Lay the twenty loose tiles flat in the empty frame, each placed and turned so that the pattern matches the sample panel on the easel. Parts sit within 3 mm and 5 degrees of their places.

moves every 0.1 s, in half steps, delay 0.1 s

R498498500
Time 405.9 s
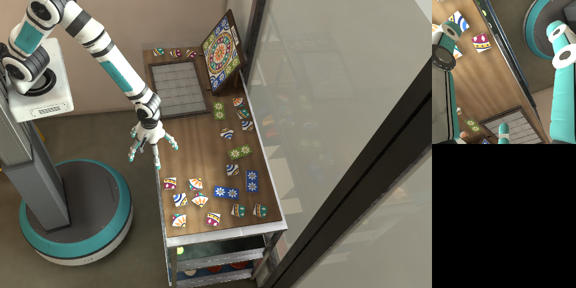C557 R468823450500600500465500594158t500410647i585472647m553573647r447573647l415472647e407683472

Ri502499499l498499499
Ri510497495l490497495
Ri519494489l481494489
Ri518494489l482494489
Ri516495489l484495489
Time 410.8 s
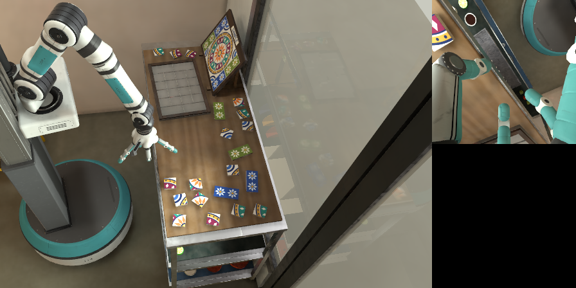C557 R460858467500600500474500596064t500460647i612463629m523532647r477532647l388463629e409708478

R500500498 B520489482
B532483472
B540479465
B542477462
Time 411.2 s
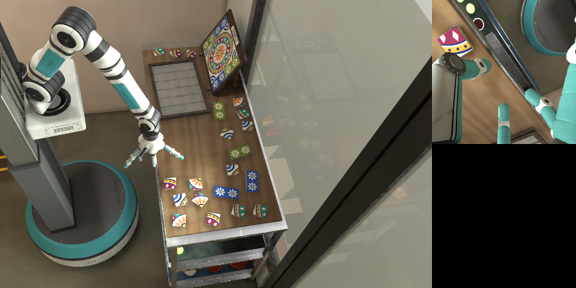C557 R470858459501600499479501598064t500460647i612463629m524532647r477532647l388463629e417708474

B539478464
B532483471
B521489481
hold
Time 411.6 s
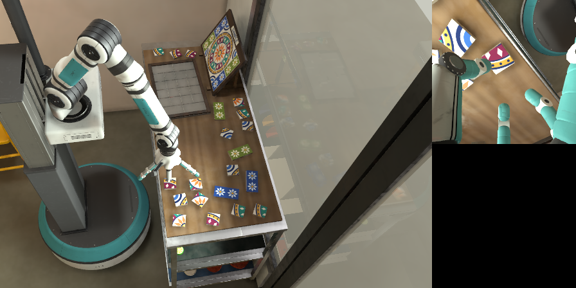C557 R486859443500600500489500599064t500460647i612463629m524532647r476532647l388463629e436708463

hold
hold
hold
hold
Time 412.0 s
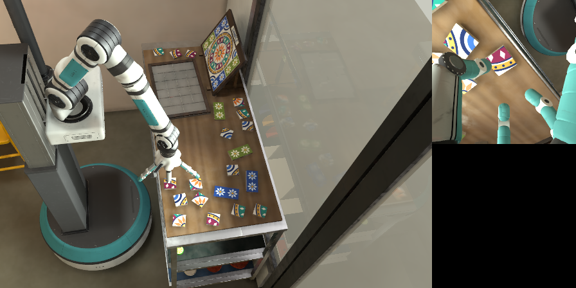C557 R485858443500600500490500599064t500460647i612463629m524532647r476532647l388463629e436708463

hold
hold
hold
R498514500
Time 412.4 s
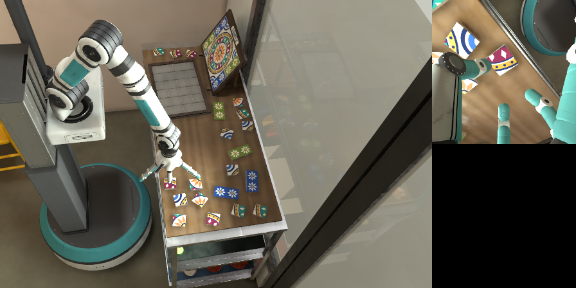C557 R485859443500600500489500599064t500460647i612463629m524532647r476532647l388463629e436709463

R498532498
R500554498
R500564496
R498552498
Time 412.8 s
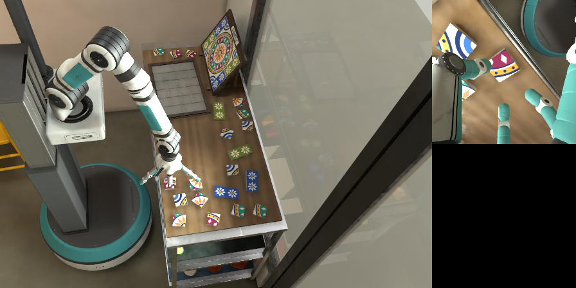C557 R485869443500600500489500599064t500460647i612463629m524532647r476532647l388463629e444715460

R498530498
hold
hold
R498498500500498500500
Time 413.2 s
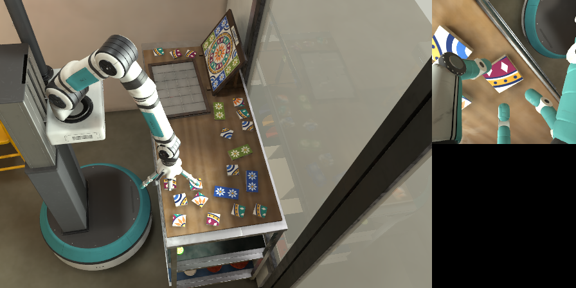C557 R485873443500600500489500599064t500460647i612463629m524532647r476532647l388463629e447717458

hold
hold
R498520500
R500540500
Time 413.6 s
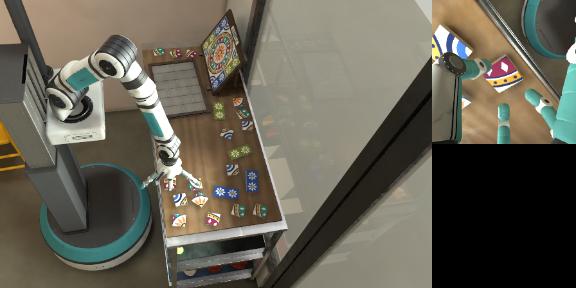C557 R486875443500600500489500599064t500460647i612463629m524532647r476532647l388463629e448718458

R500540500500502500500
R500524500
R498510500
R498502500
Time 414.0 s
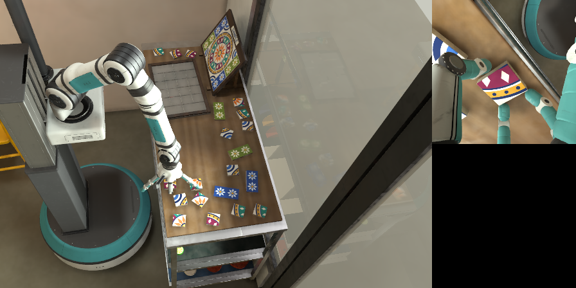C557 R486881443500600500489500599064t500460647i612463629m524532647r477532646l388463629e452723456

hold
hold
R498500500t500503500m498497500r502498500
Rt500505500m497496500r503496500
Rt500505500
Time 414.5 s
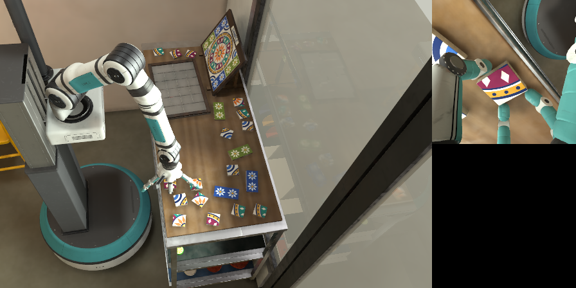C557 R486881443500600500489500599061t500463647i612463629m523532647r477531647l388463629e452723456

Rt500504500m497496500r503496500
Rt500501500m497496500r502497500
Rt500503499i499501501m498497499r502498499l501501501
R500496498t500504499i495502505l505502505
R500480498t500505499i494502505m497496499r502497499l506502505
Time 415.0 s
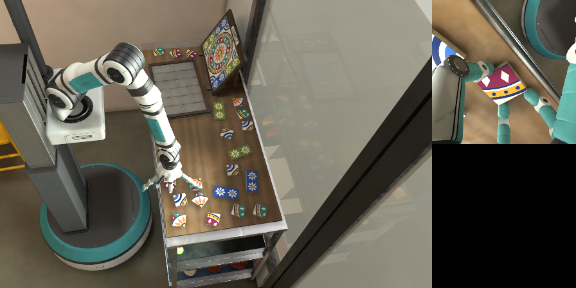C557 R486880443500600500489500599056t500465647i612464630m522530647r479529647l388464630e452722456

R498460504i494502505m498497499l506502505
R501448518500506498500r502496499
R505448538502512500500i495501504l505501504
R511456565502520500500t500504498i495501503l505501503
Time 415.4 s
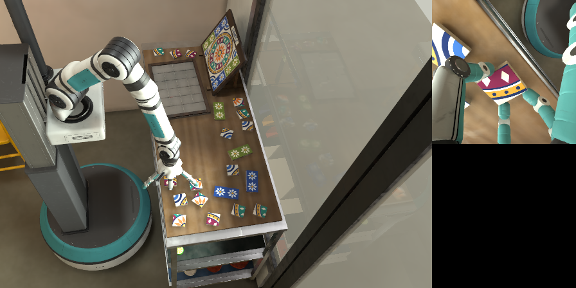C557 R486872445501600500492500600055t500466647i606466635m521529646r480529647l394466635e446716461

R517466591502528500500
R518476611504534500500
R521482619504538500500i499501501r501496499l501501501
R521486623504538500500
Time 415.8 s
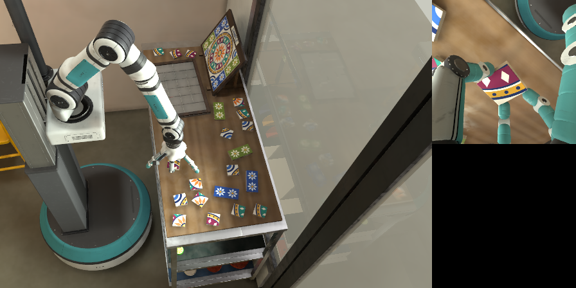C557 R490866466501600501514499599055t500466646i601467638m521529646r480529647l399467638e444712474

R521490623504538500500
R521492623506540498500
R523492623506540498500
R523496623506538498500
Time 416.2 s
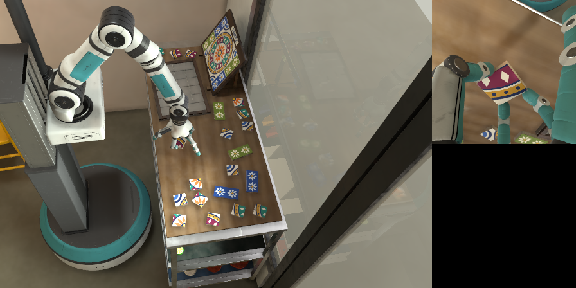C557 R494864492502600503542497591055t500466646i600468639m521529646r479529647l400468639e445712487

R523498623506538498500
R521500623504540498500
R521500623504540498500
R523504623506538498500
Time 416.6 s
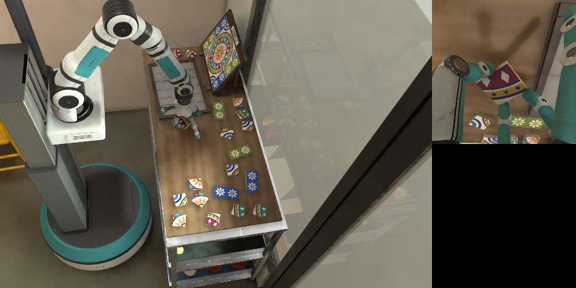C557 R499864519504600503566494575055t500466646i600468639m521529646r479529647l400468639e446715500

R523506623506538498500
R523508623504540498500
R523510621504540496500
R523514619504538496500
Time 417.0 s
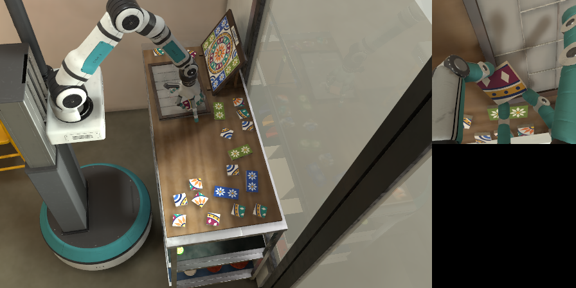C557 R504866546507600504585492553055t500466646i600468639m521529646r479528647l400468639e447722514

R520518615504536498500
R517522597504532498500
R513524575502524498500
R507520546502514498500
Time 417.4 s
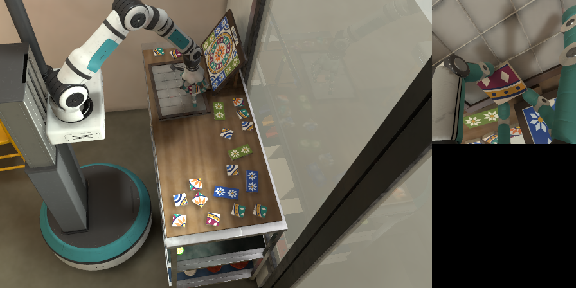C557 R508870569510599503595490530055t500466646i600468639m521529646r479528647l400468639e449732526

R504514522502508498500
R500504506m500498500r501495499
R498500500
hold
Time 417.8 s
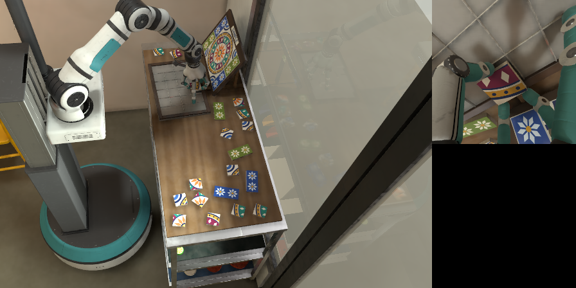C557 R509873573511599503596489525055t500466646i600468639m521529646r479528647l400468639e450735528

hold
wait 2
R500496496
R500496494
hold
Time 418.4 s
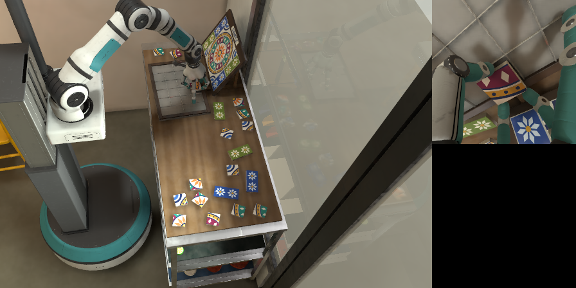C557 R509873573511599503596489525055t500466646i600468639m521529647r479528647l400468639e450735528

hold
hold
R498506498
R498514498t500503500r501497499
R498516498t500501500m500499500r500499500
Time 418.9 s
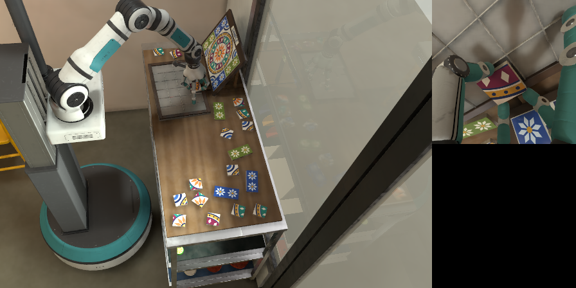C557 R509875573511599503596489525055t500465647i600468639m521529647r479528647l400468639e450736528

R498510498t500500499m500501500r500501500
R496504498t500500499m501501500r499501500
Rt500499500m501501500
Rt500499500m501501500r499501500
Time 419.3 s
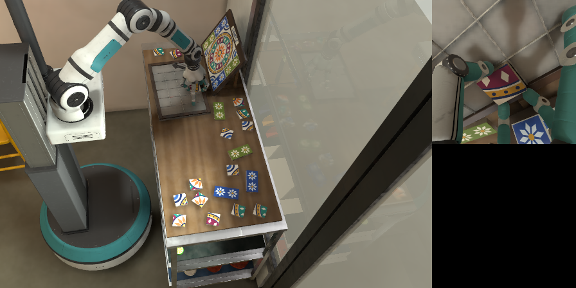C557 R509876573511599503596489525057t500464646i600468639m521530647r478529647l400468639e451737528

Rt500497500m502503500r498502500
Rt500497500r497503500
hold
R500498498m501500500r499501500
